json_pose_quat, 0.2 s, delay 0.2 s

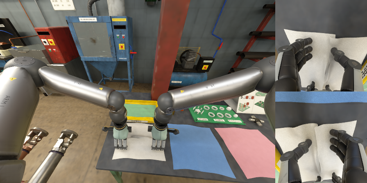R 399 -75 7, -4 0 -100, -100 -2 4, 45, tips 0 -33 145, 23 29 147, 0 30 147, -23 30 147. L 384 118 8, -4 -1 -100, 100 3 -4, 46, tips 0 34 146, 23 -30 146, 0 -30 147, -23 -30 146. Base. Head 6 37. Camera 141 9 562, 79 8 -61, 10 -100 0
{"right": {"position": [0.399, -0.075, 0.007], "rotation": [0.014, 0.715, -0.698, -0.017], "gripper": 0.045, "thumb": [0.000, -0.033, 0.145], "index": [0.023, 0.029, 0.147], "middle": [0.000, 0.030, 0.147], "ring": [-0.023, 0.030, 0.147]}, "left": {"position": [0.384, 0.118, 0.008], "rotation": [0.013, -0.697, -0.717, 0.016], "gripper": 0.046, "thumb": [0.000, 0.034, 0.146], "index": [0.023, -0.030, 0.146], "middle": [0.000, -0.030, 0.147], "ring": [-0.023, -0.030, 0.146]}, "base": [0.000, 0.000, 0.000], "head": [0.098, 0.650]}

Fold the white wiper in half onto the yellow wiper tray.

{"right": {"position": [0.393, -0.076, 0.006], "rotation": [0.018, 0.716, -0.698, -0.021], "gripper": 0.040, "thumb": [0.000, -0.027, 0.144]}, "left": {"position": [0.379, 0.117, 0.007], "rotation": [0.016, -0.698, -0.716, 0.019], "gripper": 0.041, "thumb": [0.000, 0.030, 0.145], "middle": [0.000, -0.030, 0.146]}}
